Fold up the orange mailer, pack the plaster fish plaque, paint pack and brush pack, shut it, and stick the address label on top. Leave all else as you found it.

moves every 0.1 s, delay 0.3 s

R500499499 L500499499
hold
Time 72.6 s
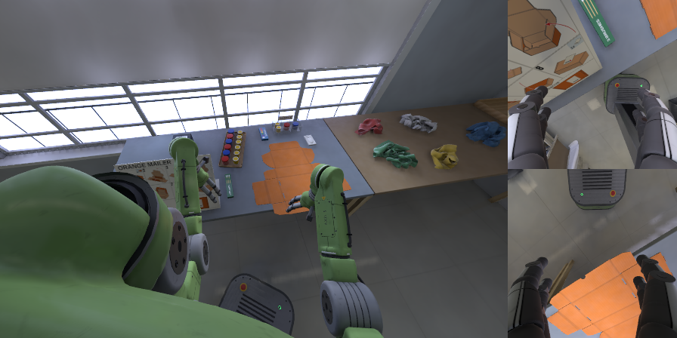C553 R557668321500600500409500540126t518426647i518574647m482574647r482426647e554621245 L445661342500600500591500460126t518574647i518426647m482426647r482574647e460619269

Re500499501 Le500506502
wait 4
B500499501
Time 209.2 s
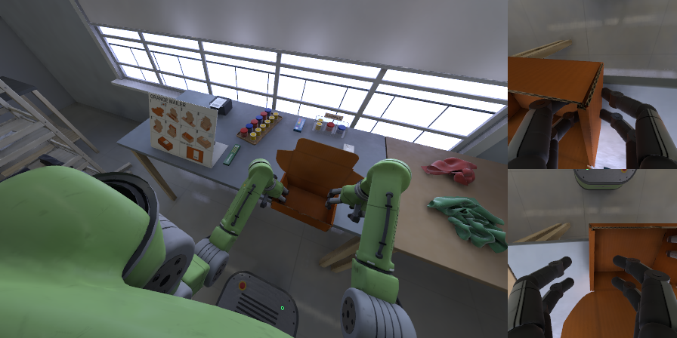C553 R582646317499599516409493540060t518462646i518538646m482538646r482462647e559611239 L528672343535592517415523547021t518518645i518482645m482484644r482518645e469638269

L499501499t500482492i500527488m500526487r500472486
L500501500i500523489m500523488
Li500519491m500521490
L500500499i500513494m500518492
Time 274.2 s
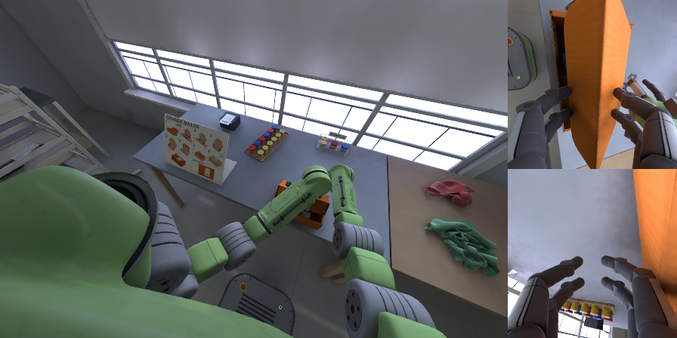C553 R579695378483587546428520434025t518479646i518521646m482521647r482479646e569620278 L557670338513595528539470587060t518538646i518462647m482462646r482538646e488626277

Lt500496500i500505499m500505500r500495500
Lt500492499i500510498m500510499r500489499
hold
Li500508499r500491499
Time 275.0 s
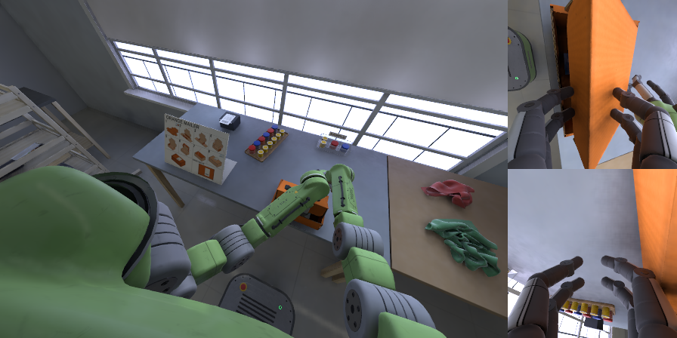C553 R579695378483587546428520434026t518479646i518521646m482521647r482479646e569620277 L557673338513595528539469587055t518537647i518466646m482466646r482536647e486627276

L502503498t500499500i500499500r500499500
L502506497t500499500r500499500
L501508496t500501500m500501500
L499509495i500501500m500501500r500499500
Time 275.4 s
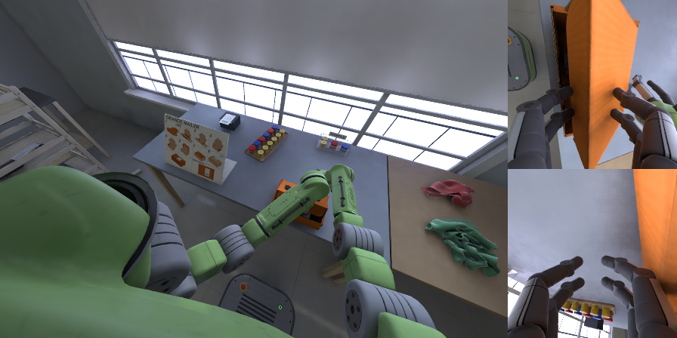C553 R579695378483587546428520434026t518479646i518521646m482521647r482479646e569620277 L557674337513595528539469587058t518537646i518464646m482464646r482537646e486627276

L498509494i500501500m500501500r500499500
L498510494t500497500i500504500m500504500r500497500
L498510495t500494499i500509499m500509499r500492499
Ri500501501 L499509496496500502500t500493499i500510499m500510499r500491499
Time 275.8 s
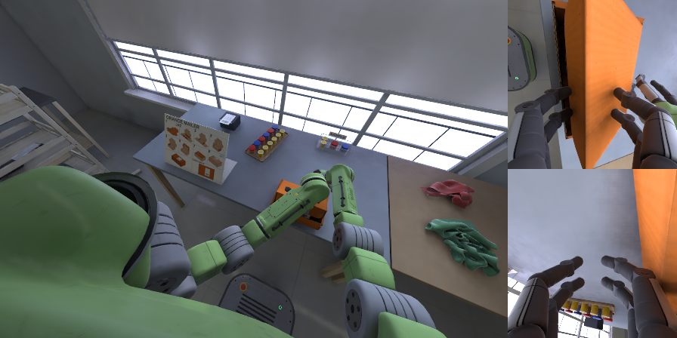C553 R579695378483587546428520434026t518479646i518521646m482521647r482479646e569620278 L557676337513595528539469587061t519539646i518461646m482462646r482538646e486628275

L499507497491500504500r500491499
L500506498488500506500i500506500
L499507497487500506500t500498500i500502500m500503500r500494500
L499508497488500506500t500500501m500502500r500496501
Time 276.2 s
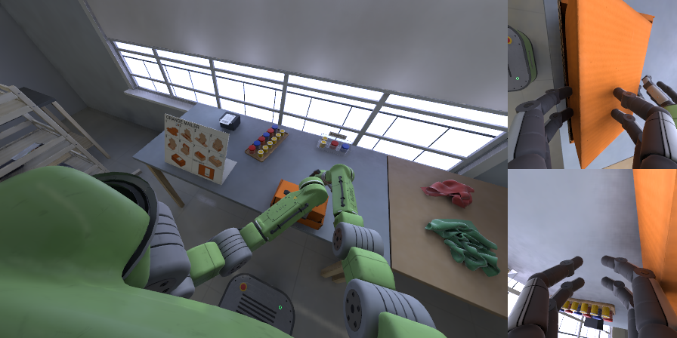C553 R579695378483587546428520434026t518479646i518521647m482521647r482479646e569620278 L557679335512595527539470587058t519537646i518464646m482464646r482538646e486629275

Ri500500499 L499509497488500506500t500501501i500501500m500501500r500497501
R505496502499501500500 L499508498489500505500t500502500r500497500
R512491506498503500500 L499508499492501503500i500499500m500500499r500498500
R517483506496508500500 L499507499495501502500t500502500i500498500m500498500r500499500
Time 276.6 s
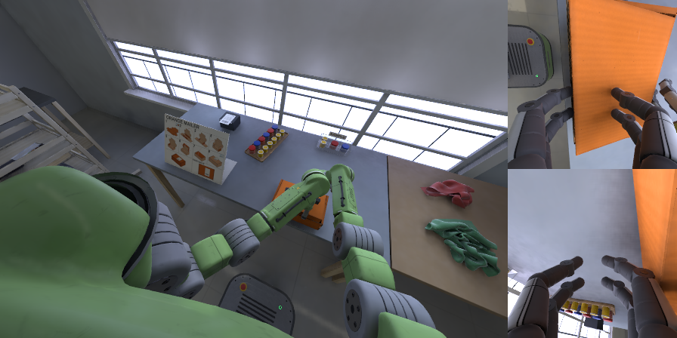C553 R579695378483587546428520434026t518479646i518522647m482521647r482479646e569620277 L556682334505599512540487591055t519535646i518464647m482464647r482538646e491625280

R517479500491514501500 L499505498r500499500
R516475495488519502500
R515473492486521502500 Li500499500
R515474490485523502500 L498495499500499501500r500498501
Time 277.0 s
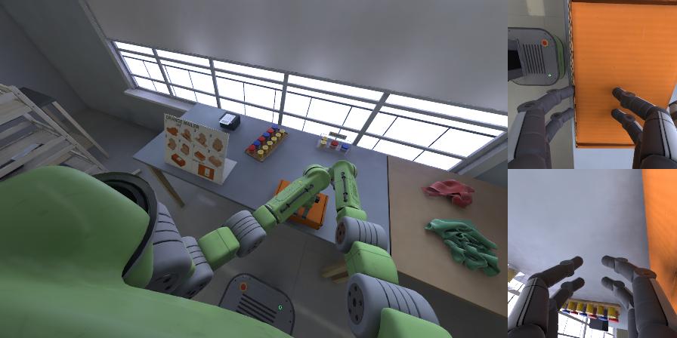C553 R583692380485589544424518438026t518479646i518521646m482521647r482479646e571616280 L556684333501600501540499591057t519537646i518464647m482464646r482538646e495622285

R515475489485523502500 L496483501500497500500i500501500m500501500r500499501
R514479481485523501500t500501500i500498500m500499500r500501500 L490477509500491498500t500494500i500506500m500506500r500494500
R511485469485523502500t500505499i500492498m500491498r500508498 L481480518501483497500t500488500i500512500m500512500r500490500e489501504
R509491458485523502500t500502500i500498500m500497500r500502500e503503492 L473487526502476496500t500488500i500512500m500512500r500488500e485504504
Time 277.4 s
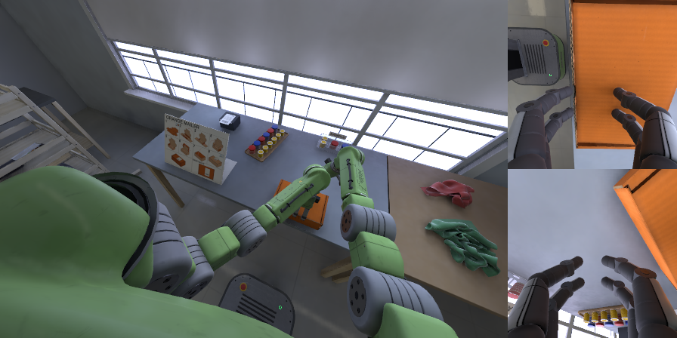C553 R591682378493595530408506460026t518479646i518522646m482521647r482479646e573607286 L556684333500600500540500592059t519538647i518463647m482463646r482538646e495622285

R508495451484523502500t500503500i500496499m500495499r500504499 L469491530503472495500t500495499i500507499m500507499r500493499
R509498448484523502500t500509497i500486495m500487495r500513495 L467493532504470494500t500488496i500519494m500518494r500481494
R509498448484523502500t500501500i500498500m500497500r500502500e505502486 L468492532504470494500t500498500i500502500m500501500r500497500e490503502
R509499448484523502500t500505498i500492498m500492497r500508498 L468493532504470494500t500495500i500507499m500507499r500493499
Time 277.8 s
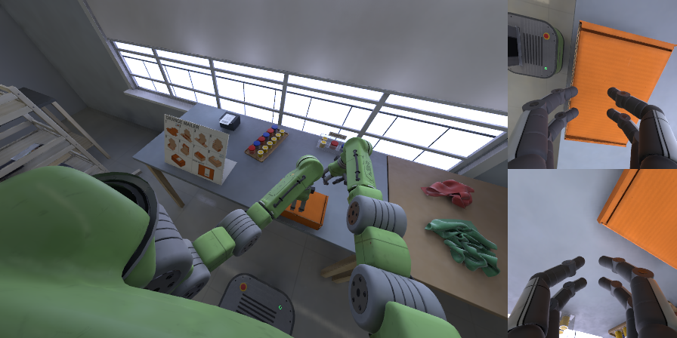C553 R596676366498599511400499492019t518482646i518517645m482516646r482484645e574602286 L549677340504600502519497598039t519527647i518472647m482473647r482529647e490622285

R509499448485523503500t500495502i500507503m500508503r500492503e507505486 L467494533504470494500t500504502i500493503m500493503r500506503
R506499461488517502500t500496502e506506490 L468493532504470494500
R502500480e504504497 L468493532503470494500
R500500494r500497501e502499502 L468493532503470494500
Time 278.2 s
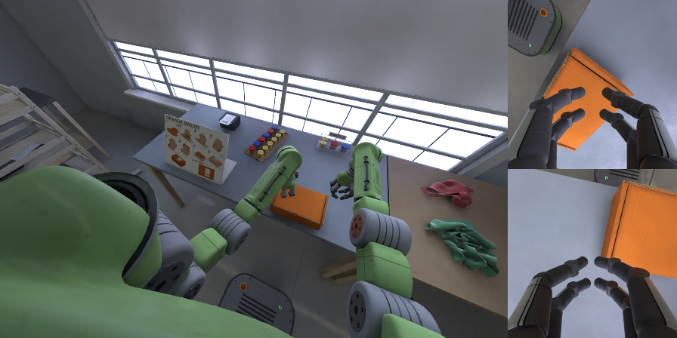C553 R601675345496599490403498526008t518487645i518511644m482510644r482490644e575604279 L536674354510599511475492596024t519521646i518482645m482481645r482520645e483624286

L468493532504471494500i500499500
L476495524503478496500
L488497510
L497498501501497500500
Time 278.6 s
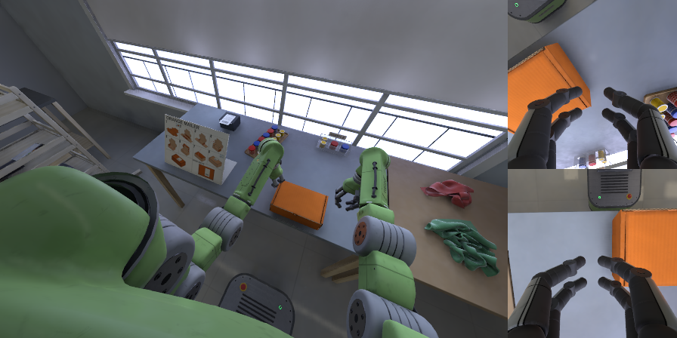C553 R602675335492598481408500540017t518483647i518516646m482517646r482483646e577606276 L522672368512597520436493576031t519524647i518477647m482476647r482524647e478624289

hold
L501499498
hold
R499498499
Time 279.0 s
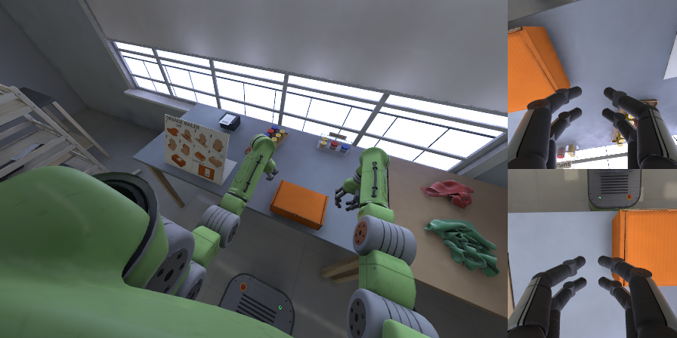C553 R603675334492598481408500540017t518483647i518516646m482517646r482483646e577606275 L516671374512596525421494562032t519524647i518476647m482476647r482524647e477624289

R499493499e501500501 L499494499e501493501
R499486499e501485502 L499485499e501484501
R500478499500501500500e501473502 L500477499e501477502
R500472499e501470502 L500473499e501474502
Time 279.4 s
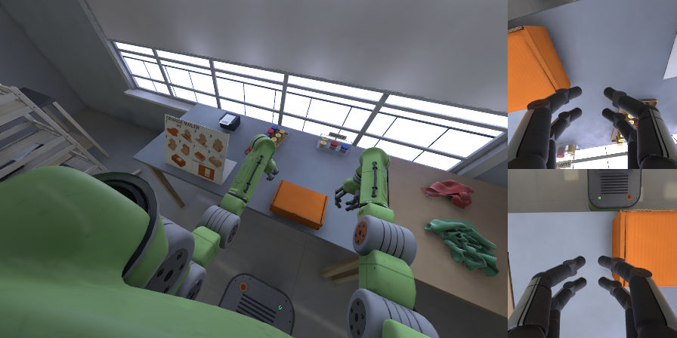C553 R602675334492598481408500540017t518483647i518516646m482517646r482483646e577606276 L516671374511596525421493562032t519524647i518476647m482476647r482524647e476624290

R499472498e501474501 L499473498e501474502
R499475498e501475502 L499475499e501475502
R499481499e501480502 L500481499e501479502
R500490499e501489502 L500490500
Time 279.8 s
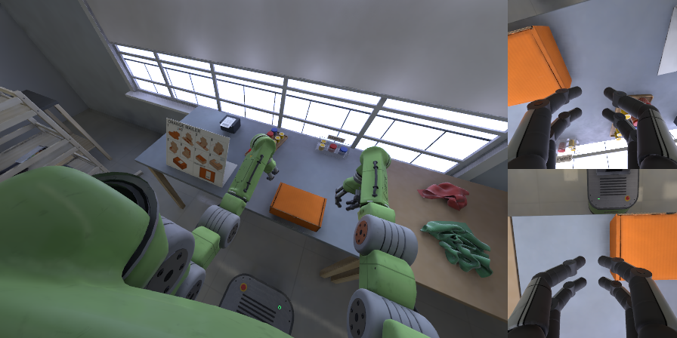C553 R602674335492598481409500541017t518483647i518516646m482517646r482483646e577605276 L516670374511596525422493562032t519524647i518476647m482476647r482524647e477623289

Re501497502
hold
R499499499
hold
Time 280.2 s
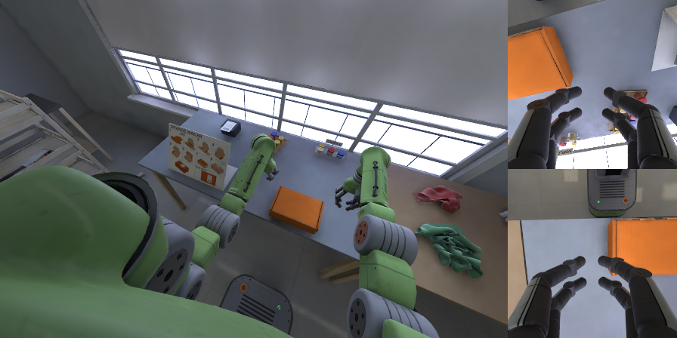C553 R602674335492598481409500541017t518483647i518516646m482517646r482483646e577605276 L516670374511596525422493562032t519524647i518476647m482476647r482524647e477623290

hold
B502500499
B507502497
B515504494
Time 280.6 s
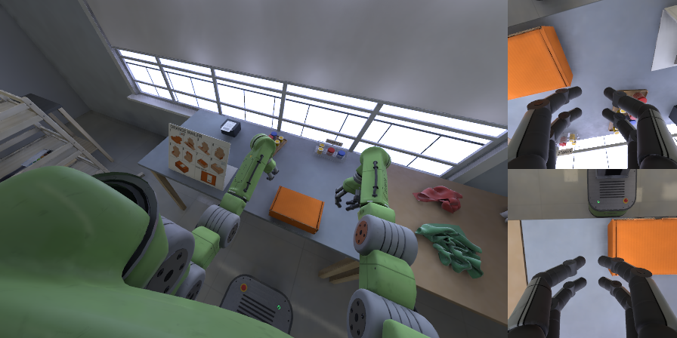C553 R602674334492598481409500541017t518483647i518516646m482517646r482483646e577605275 L516670374511596525422493562032t519524647i518476647m482476647r482524647e476622289

B522505491
B528506488
B534508486
B539509484
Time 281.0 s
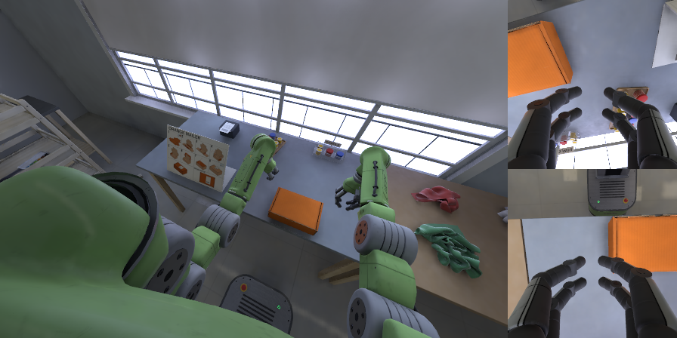C553 R603674336492598481409500541017t518483647i518516646m482517646r482483646e577605277 L517669376511596526422493562032t519524647i518476647m482476647r482524647e477623291

B543510482
B546510480
B550511479
B553512478
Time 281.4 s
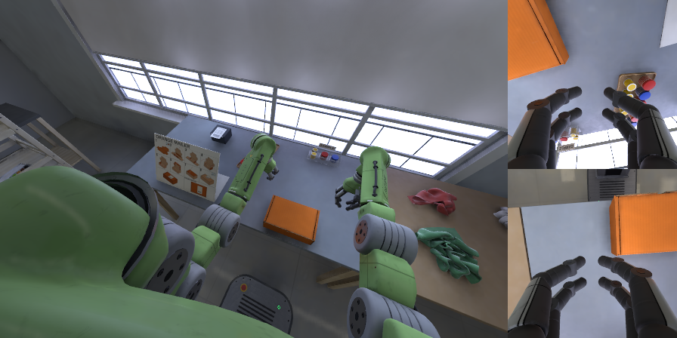C553 R603674335492598481409500541017t518483647i518516646m482517646r482483646e576605274 L516670375511596525422493562032t519524647i518476647m482476647r482524647e476622288

B554512478
L500500500 B554512477
B554512477
B553512477
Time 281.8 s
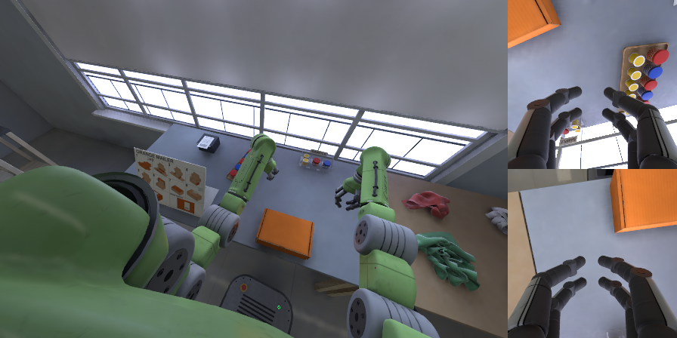C553 R603674335492598481409500541017t518483647i518516646m482517646r482483646e576605274 L516670375511596525422493562032t519524647i518476647m482476647r482524647e476622287

B551511479
B548511480
B544510482
B540509483
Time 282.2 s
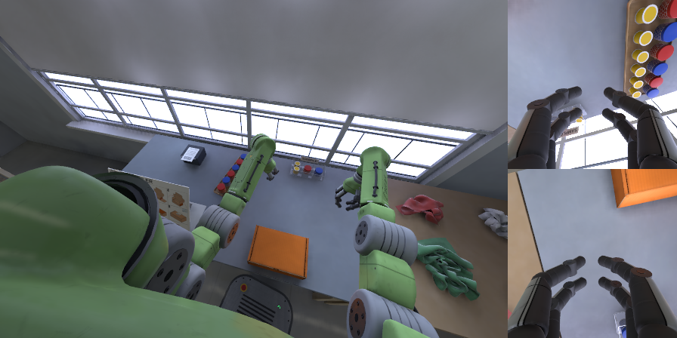C553 R602674334492598481409500541017t518483647i518516646m482517646r482483646e576605273 L516670374511596525422493562032t519524647i518476647m482476647r482524647e476622286

B535508486
B529507488
B523505490
B517504493
